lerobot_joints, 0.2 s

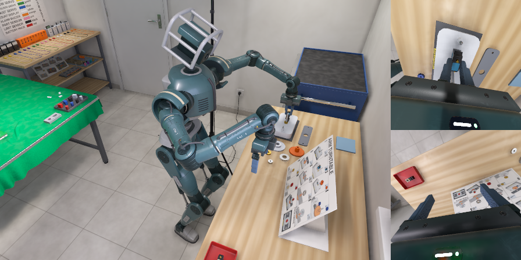R joints 90 44 -64 90 90 -116 46, 487 -252 316, 0 0 -100, 0 100 0, 110. L joints 80 76 -94 93 85 -74 -68, 441 459 95, 6 1 -100, 100 6 6, 19. Torso joints 413. Base. Camera 669 -992 1037, -42 67 -61, 86 51 -3
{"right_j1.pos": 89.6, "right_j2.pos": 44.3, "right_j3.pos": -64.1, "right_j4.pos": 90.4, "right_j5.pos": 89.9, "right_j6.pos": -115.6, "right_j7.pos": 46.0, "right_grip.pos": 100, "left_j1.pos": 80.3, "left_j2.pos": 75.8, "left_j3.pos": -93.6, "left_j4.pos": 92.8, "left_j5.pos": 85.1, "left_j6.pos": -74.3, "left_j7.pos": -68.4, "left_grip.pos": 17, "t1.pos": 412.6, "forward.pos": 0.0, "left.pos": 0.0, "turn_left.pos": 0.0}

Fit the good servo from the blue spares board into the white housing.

{"right_j1.pos": 89.6, "right_j2.pos": 44.3, "right_j3.pos": -64.1, "right_j4.pos": 90.4, "right_j5.pos": 89.9, "right_j6.pos": -115.6, "right_j7.pos": 46.0, "right_grip.pos": 100, "left_j1.pos": 80.1, "left_j2.pos": 75.8, "left_j3.pos": -93.6, "left_j4.pos": 92.9, "left_j5.pos": 85.0, "left_j6.pos": -74.0, "left_j7.pos": -68.3, "left_grip.pos": 0, "t1.pos": 412.6, "forward.pos": 0.0, "left.pos": -0.1, "turn_left.pos": 0.0}
